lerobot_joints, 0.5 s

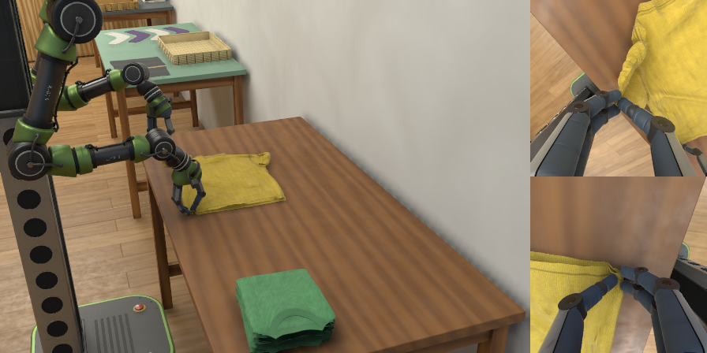R joints -7 -32 123 4 -51 173, 323 -186 19, 0 0 -100, -98 -21 0, 3, tips 0 -10 146, 12 11 146, -12 9 147. L joints -18 -31 140 16 -72 156, 301 119 125, 1 0 -100, 74 -67 1, 0, tips 0 7 146, 12 -5 148, -12 -4 148. Torso joints 671. Base. Camera 62 -1770 876, 27 86 -43, 95 -31 -3
{"right_j1.pos": -6.7, "right_j2.pos": -32.2, "right_j3.pos": 122.9, "right_j4.pos": 4.3, "right_j5.pos": -50.8, "right_j6.pos": 173.2, "right_grip.pos": 2, "right_thumb_x.pos": 0.0, "right_thumb_y.pos": -9.9, "right_thumb_z.pos": 145.6, "right_index_x.pos": 11.5, "right_index_y.pos": 11.0, "right_index_z.pos": 146.4, "right_middle_x.pos": -11.5, "right_middle_y.pos": 9.0, "right_middle_z.pos": 147.0, "left_j1.pos": -17.7, "left_j2.pos": -30.9, "left_j3.pos": 140.1, "left_j4.pos": 16.3, "left_j5.pos": -72.1, "left_j6.pos": 155.7, "left_grip.pos": 0, "left_thumb_x.pos": 0.0, "left_thumb_y.pos": 6.6, "left_thumb_z.pos": 146.1, "left_index_x.pos": 11.5, "left_index_y.pos": -4.7, "left_index_z.pos": 147.7, "left_middle_x.pos": -11.5, "left_middle_y.pos": -3.6, "left_middle_z.pos": 147.5, "t1.pos": 670.9, "forward.pos": 0.0, "left.pos": 0.0, "turn_left.pos": 0.0}

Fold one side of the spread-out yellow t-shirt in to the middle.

{"right_j1.pos": -6.7, "right_j2.pos": -31.9, "right_j3.pos": 122.6, "right_j4.pos": 4.3, "right_j5.pos": -50.8, "right_j6.pos": 173.2, "right_grip.pos": 0, "right_thumb_x.pos": 0.0, "right_thumb_y.pos": -3.3, "right_thumb_z.pos": 145.6, "right_index_x.pos": 11.5, "right_index_y.pos": 4.2, "right_index_z.pos": 146.5, "right_middle_x.pos": -11.5, "right_middle_y.pos": 0.6, "right_middle_z.pos": 146.4, "left_j1.pos": -17.7, "left_j2.pos": -30.9, "left_j3.pos": 140.1, "left_j4.pos": 16.2, "left_j5.pos": -72.1, "left_j6.pos": 155.7, "left_grip.pos": 0, "left_thumb_x.pos": 0.0, "left_thumb_y.pos": -9.8, "left_thumb_z.pos": 137.6, "left_index_x.pos": 11.5, "left_index_y.pos": 9.8, "left_index_z.pos": 141.0, "left_middle_x.pos": -11.5, "left_middle_y.pos": 10.0, "left_middle_z.pos": 140.6, "t1.pos": 670.8, "forward.pos": -0.1, "left.pos": 0.0, "turn_left.pos": 0.0}
